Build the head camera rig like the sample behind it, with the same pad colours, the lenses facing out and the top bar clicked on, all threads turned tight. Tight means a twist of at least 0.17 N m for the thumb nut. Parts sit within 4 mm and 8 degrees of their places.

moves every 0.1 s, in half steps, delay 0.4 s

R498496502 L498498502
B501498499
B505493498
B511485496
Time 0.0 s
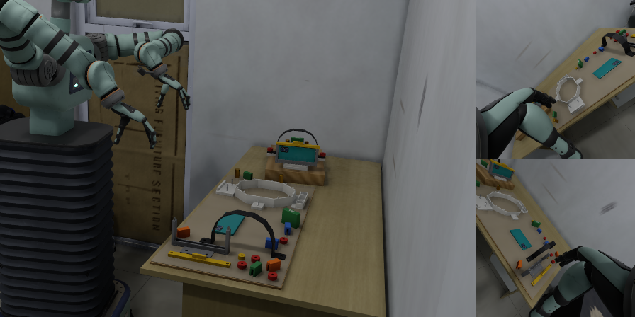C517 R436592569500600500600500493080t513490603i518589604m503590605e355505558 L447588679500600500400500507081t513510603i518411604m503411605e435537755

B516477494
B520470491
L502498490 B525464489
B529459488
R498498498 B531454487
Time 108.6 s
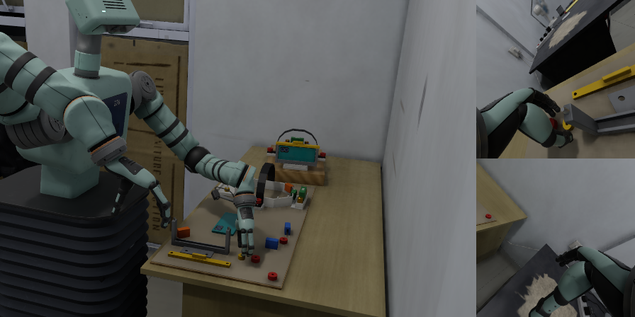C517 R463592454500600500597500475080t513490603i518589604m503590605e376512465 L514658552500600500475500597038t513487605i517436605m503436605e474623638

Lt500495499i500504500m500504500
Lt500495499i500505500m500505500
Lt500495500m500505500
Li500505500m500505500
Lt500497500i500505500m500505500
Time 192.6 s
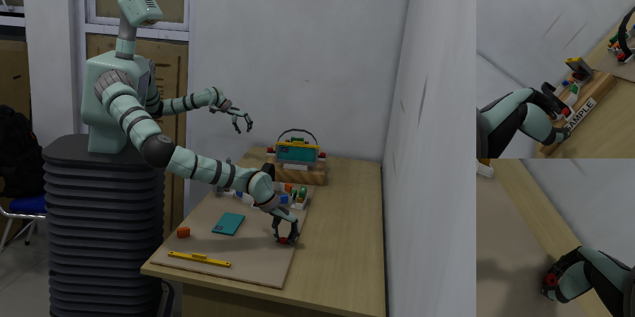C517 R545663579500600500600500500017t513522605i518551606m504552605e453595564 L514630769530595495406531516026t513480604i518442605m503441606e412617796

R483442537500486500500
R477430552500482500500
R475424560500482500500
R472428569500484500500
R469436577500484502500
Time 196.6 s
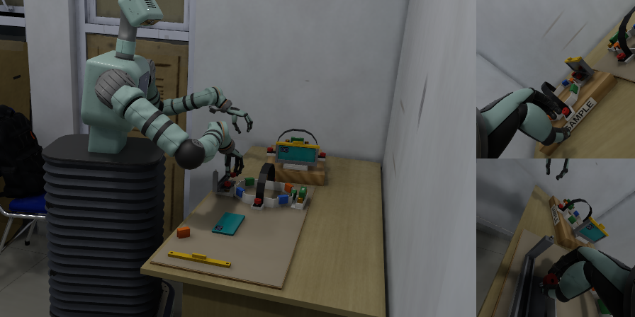C517 R505651685500600500572500569017t513522605i518551606m503552605e471606596 L514630769530595495406531516026t513480604i518442605m503441606e412618796

R500512498
R498512498
R498508498
R498506498
hold
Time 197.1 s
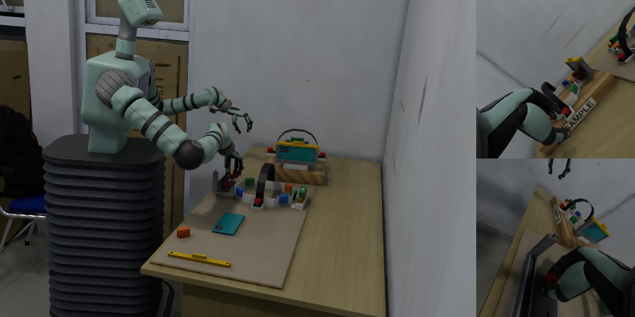C517 R504653685500600500571500570017t513522605i518551606m503552605e471607596 L514630769530595495406531516026t513480604i518442605m503441606e412618796

hold
R499498496
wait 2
Rt500507498i500496498m500498499 L504484485500498502500t500495500i500505500m500506500
R497496496t499500500i500499500m500499500 L510474470501496504500
Rt500499500i500501500m500501500 L520480446501494506500t500495500i500505500m500506499e554512480
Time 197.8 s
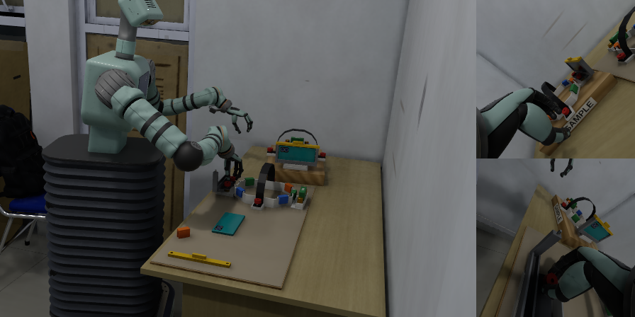C517 R504655685500600500571500570017t513522605i518551606m503552605e470608596 L514630769530595495406531516026t513480604i518442605m503441606e412618796

R500498498t500498500i500501500m500501500 L529492425499490508500t500496500i500503500
Rt500498500i500502500m500502500 L533496412499490508500t500497499i499503499m500502499
R498494498t500497500i500503500m500503500 L536496406501490510500t500499500i500501500m500501500
R498484498t500493500i499510500m500509500 L536494402501490510500t500498500i500502500
R497474496t499495499 L536494402499490508500t500494499i500504499m500502500
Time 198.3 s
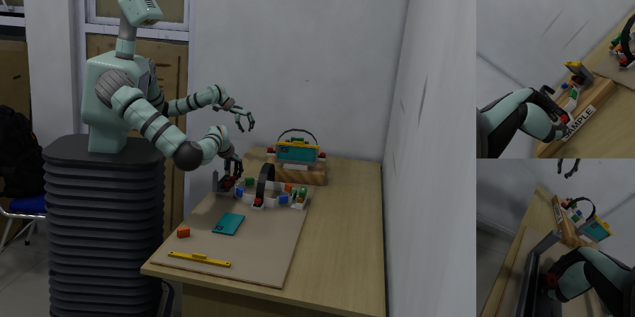C517 R504655685500600500571500570019t513521605i518553606m503553606e470608596 L516627763528596496405528513017t513476604i518446605m503447606e419618794

R497472494500490500500t499498499i500506499 L536500404499490508500t500499500i500501500m500501500
R495476495500480500500 L536506404499492508500t500501500i500499500m500499500
R495478493500474500500t500501500 L534520406500492510500
R496478488502468500500 L533534412500490510500m500499500
R494482485502466500500i500499500 L532546418499490508500
